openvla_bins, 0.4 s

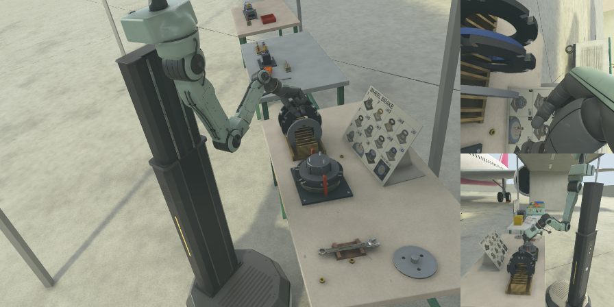R 335 -198 1764, 55 83 2, 65 -45 61, 10, tips 20 35 149, 21 77 150, 8 52 89, -13 48 80. Base. Camera 1156, -19 -81 -56

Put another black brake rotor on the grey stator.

130 106 159 123 79 97 22 128 128 128 128 128 128 128 128 128 128 128 128 128 128 128
